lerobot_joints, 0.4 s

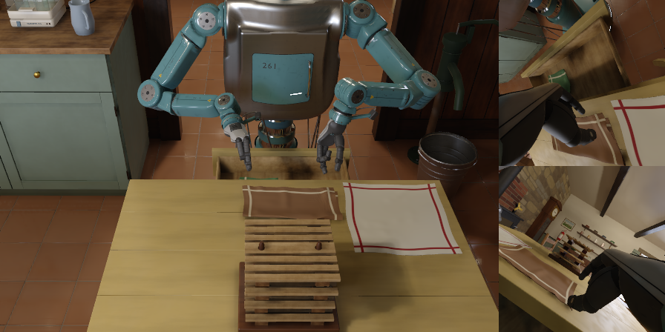R joints 29 41 -54 130 -29 -59 78, 507 -111 858, 62 24 -75, 77 2 64, 23, tips 15 21 124, 15 73 125, 6 44 75. L joints 67 38 -61 116 61 -82 -89, 519 125 860, 76 0 -65, 55 54 63, 22, tips 15 -21 124, 15 -73 125, 6 -44 75. Torso joints 229. Base. Camera 1661 -116 1779, -78 0 -62, 0 100 0
{"right_j1.pos": 28.8, "right_j2.pos": 40.9, "right_j3.pos": -54.4, "right_j4.pos": 130.0, "right_j5.pos": -28.9, "right_j6.pos": -58.5, "right_j7.pos": 77.7, "right_grip.pos": 24, "right_thumb_x.pos": 14.6, "right_thumb_y.pos": 20.9, "right_thumb_z.pos": 124.3, "right_index_x.pos": 15.4, "right_index_y.pos": 73.0, "right_index_z.pos": 125.0, "right_middle_x.pos": 6.0, "right_middle_y.pos": 44.0, "right_middle_z.pos": 74.7, "left_j1.pos": 66.6, "left_j2.pos": 38.4, "left_j3.pos": -60.9, "left_j4.pos": 115.8, "left_j5.pos": 60.5, "left_j6.pos": -81.9, "left_j7.pos": -88.7, "left_grip.pos": 23, "left_thumb_x.pos": 14.7, "left_thumb_y.pos": -21.2, "left_thumb_z.pos": 124.4, "left_index_x.pos": 15.1, "left_index_y.pos": -72.7, "left_index_z.pos": 125.3, "left_middle_x.pos": 6.0, "left_middle_y.pos": -43.6, "left_middle_z.pos": 74.6, "t1.pos": 228.8, "forward.pos": 0.0, "left.pos": 0.0, "turn_left.pos": 0.0}

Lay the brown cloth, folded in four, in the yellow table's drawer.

{"right_j1.pos": 36.2, "right_j2.pos": 42.3, "right_j3.pos": -56.7, "right_j4.pos": 132.4, "right_j5.pos": -18.0, "right_j6.pos": -62.2, "right_j7.pos": 66.5, "right_grip.pos": 25, "right_thumb_x.pos": 15.2, "right_thumb_y.pos": 20.2, "right_thumb_z.pos": 124.3, "right_index_x.pos": 15.4, "right_index_y.pos": 73.6, "right_index_z.pos": 125.0, "right_middle_x.pos": 5.7, "right_middle_y.pos": 43.6, "right_middle_z.pos": 74.1, "left_j1.pos": 67.3, "left_j2.pos": 37.1, "left_j3.pos": -57.8, "left_j4.pos": 113.3, "left_j5.pos": 65.3, "left_j6.pos": -82.4, "left_j7.pos": -84.9, "left_grip.pos": 25, "left_thumb_x.pos": 15.2, "left_thumb_y.pos": -20.1, "left_thumb_z.pos": 124.4, "left_index_x.pos": 15.0, "left_index_y.pos": -72.8, "left_index_z.pos": 125.3, "left_middle_x.pos": 5.7, "left_middle_y.pos": -43.7, "left_middle_z.pos": 73.8, "t1.pos": 228.8, "forward.pos": 0.0, "left.pos": 0.0, "turn_left.pos": 0.0}
